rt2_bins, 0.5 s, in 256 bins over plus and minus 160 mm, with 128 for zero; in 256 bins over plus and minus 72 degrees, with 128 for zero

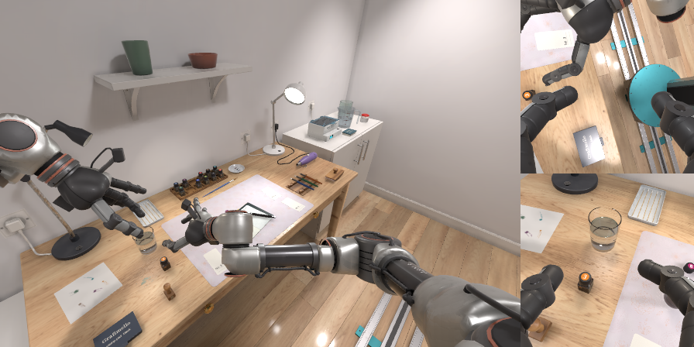R 659 -22 931, 70 55 -45, 66 -74 14, 64, tips 0 -48 145, 23 103 129, 0 34 147, -23 103 129. L 565 49 1085, -17 -55 -82, -98 1 19, 63, tips 0 47 145, 23 -103 129, 0 -33 147, -23 -103 129. Base. Camera 131 -39 1423, 76 -36 -53, -43 -90 0

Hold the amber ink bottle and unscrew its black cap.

0 127 141 100 128 129 128 179 128 137 127 128 126 129 128 114 126 128 126 129 160 133 89 149 121 121 184 128 116 128 128 128 128 128 131 128 128 128 128 128 128 128
